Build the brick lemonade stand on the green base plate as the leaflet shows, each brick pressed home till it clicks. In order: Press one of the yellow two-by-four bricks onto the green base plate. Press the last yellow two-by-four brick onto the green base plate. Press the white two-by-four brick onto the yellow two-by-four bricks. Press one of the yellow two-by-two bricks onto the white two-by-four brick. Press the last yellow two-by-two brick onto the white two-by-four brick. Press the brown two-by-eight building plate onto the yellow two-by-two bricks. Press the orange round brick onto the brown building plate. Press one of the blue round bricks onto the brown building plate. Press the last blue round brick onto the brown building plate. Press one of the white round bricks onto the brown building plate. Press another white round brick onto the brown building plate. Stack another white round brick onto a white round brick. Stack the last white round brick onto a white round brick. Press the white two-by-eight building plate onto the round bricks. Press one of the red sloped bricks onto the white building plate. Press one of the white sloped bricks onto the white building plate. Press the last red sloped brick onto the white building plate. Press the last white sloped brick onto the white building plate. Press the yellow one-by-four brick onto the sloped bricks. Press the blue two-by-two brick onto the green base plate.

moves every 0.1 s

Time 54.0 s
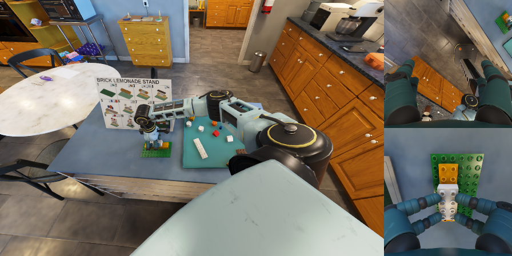C552 R452650342500600500500500400020t519482610i519518609m481518609r481482610e526577336 L384520232500600500575500566112t519566631i519434631m481434631r481566631e416499171 E459552

R501501499
R501503499
R501505499
R501507499
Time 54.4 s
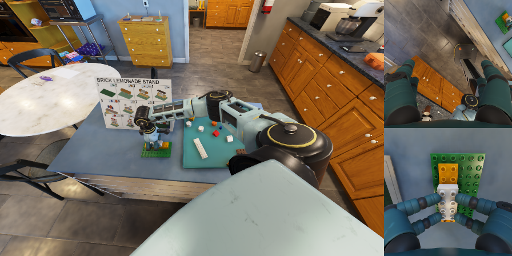C552 R452651342500600502501502400020t519482610i519518609m481518609r481482610e526577336 L384520232500600500575500566112t519566631i519434631m481434631r481566631e416499171 E459552

R501509499
R501512500
R501514500t500506496i500492496r500509494
R501515500
